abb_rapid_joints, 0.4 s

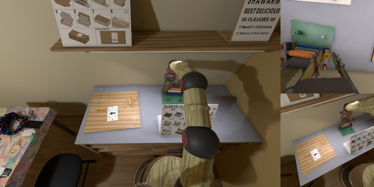R joints -8 45 19 57 0 58 168, 786 102 136, 0 0 -100, -34 94 0, 36. Torso joints 268. Base. Camera 55 210 932, 60 14 -79, 22 -98 0
MoveAbsJ [-7.7,45.2,19.0,56.9,-0.1,58.3,167.7], vmax, fine, tool0;
g_MoveTo 36.0;
Set_torso [267.7];
Set_base [0.0,0.0,0.0];

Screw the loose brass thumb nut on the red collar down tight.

MoveAbsJ [-7.7,45.1,19.0,56.9,-0.2,58.5,132.9], vmax, fine, tool0;
Set_base [0.2,0.0,0.0];
